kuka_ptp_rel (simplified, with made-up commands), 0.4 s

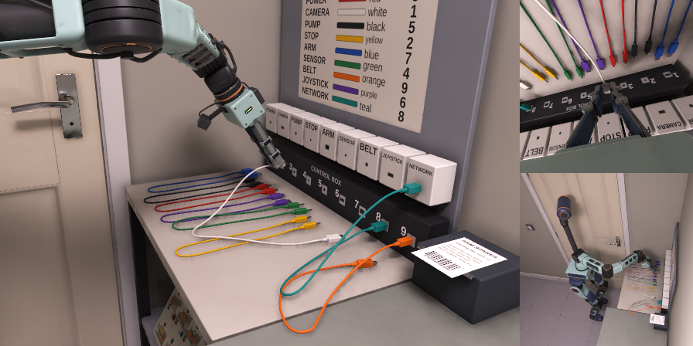R joints 32 82 77 93 -116 62 71, 713 118 102, 57 0 -82, -1 100 0, 16. Torso joints 395. Base. Camera 249 -744 405, 42 84 -33, 90 -44 1

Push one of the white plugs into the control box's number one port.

PTP_REL {A1 -13.22, A2 1.73, A3 0.63, A4 -8.42, A5 -0.27, A6 4.31, A7 3.60}
GRIP(0.0)
